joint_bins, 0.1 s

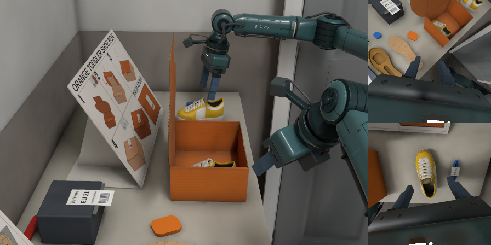R joints 90 59 -85 67 -89 84 -12, 561 -445 98, 17 7 -98, 35 -94 -1, 86. L joints 91 60 -65 133 -89 75 -152, 391 125 226, 41 -45 -79, -74 -68 0, 46. Torso joints 344. Base. Camera 444 788 655, 13 -87 -48, -99 -15 0

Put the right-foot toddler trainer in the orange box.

127 128 128 129 128 127 128 200 128 128 128 128 128 128 128 107 128 128 128 128
